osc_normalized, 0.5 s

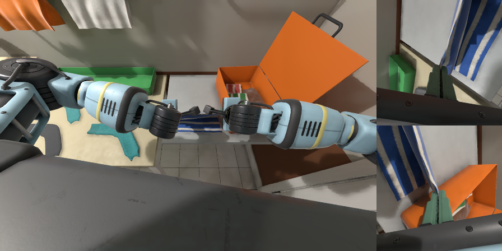R 537 -80 888, 69 11 -71, 70 13 70, 2. L 495 125 888, 69 13 -71, -70 -13 -70, 2. Base. Head 9 57. Camera 181 11 1301, 53 9 -84, 16 -99 0

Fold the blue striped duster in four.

[0.263, 0.057, 0.160, -0.060, 0.344, 0.013, 1.00, 0.268, 0.055, 0.167, -0.058, 0.333, 0.001, 1.00, 0.000, 0.000, 0.000, 0.000, 0.000]
